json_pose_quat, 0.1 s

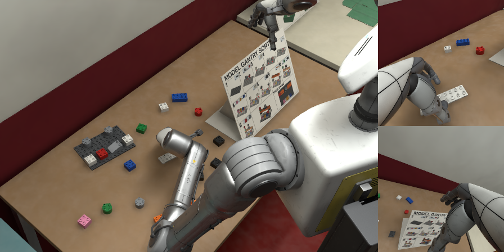R 560 -54 500, 0 0 -100, 100 0 0, 104, tips 9 -10 133, 25 112 135, 7 113 135, -11 113 131. L 575 199 39, 9 -33 -94, -97 -25 0, 26, tips 15 -21 122, 17 -80 123, 7 -47 81, -11 -43 71. Base. Camera -386 624 1306, 61 -30 -74, -37 -93 7
{"right": {"position": [0.560, -0.054, 0.500], "rotation": [0.000, -0.707, -0.707, 0.001], "gripper": 0.104, "thumb": [0.009, -0.010, 0.133], "index": [0.025, 0.112, 0.135], "middle": [0.007, 0.113, 0.135], "ring": [-0.011, 0.113, 0.131]}, "left": {"position": [0.575, 0.199, 0.039], "rotation": [0.105, 0.778, -0.604, 0.137], "gripper": 0.026, "thumb": [0.015, -0.021, 0.122], "index": [0.017, -0.080, 0.123], "middle": [0.007, -0.047, 0.081], "ring": [-0.011, -0.043, 0.071]}, "base": [0.000, 0.000, 0.000]}

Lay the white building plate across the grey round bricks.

{"right": {"position": [0.560, -0.055, 0.500]}, "left": {"position": [0.575, 0.199, 0.034], "thumb": [0.014, -0.021, 0.122], "index": [0.017, -0.080, 0.124], "middle": [0.007, -0.046, 0.080], "ring": [-0.011, -0.043, 0.070]}}
